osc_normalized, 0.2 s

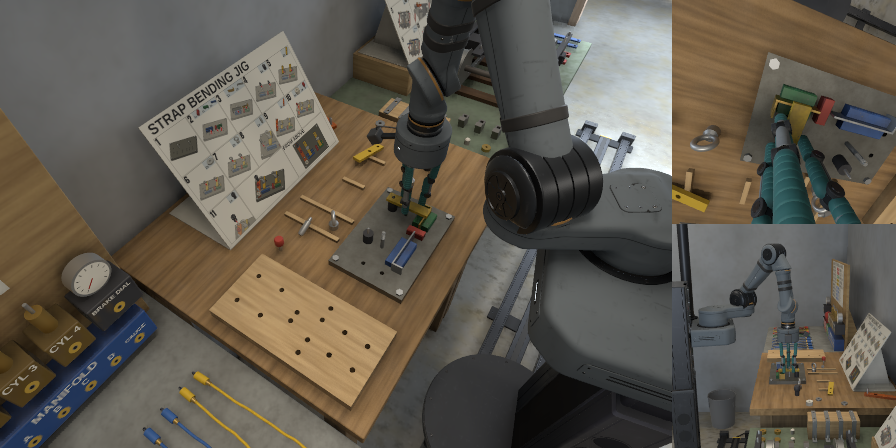R 389 -144 58, 1 0 -100, -75 67 0, 33. Base. Camera 298 487 741, 25 -58 -77, -93 -37 -2

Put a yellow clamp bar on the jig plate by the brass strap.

[-0.007, 0.000, -0.014, 0.000, 0.000, 0.000, 0.63, 0.000, 0.000, 0.000]
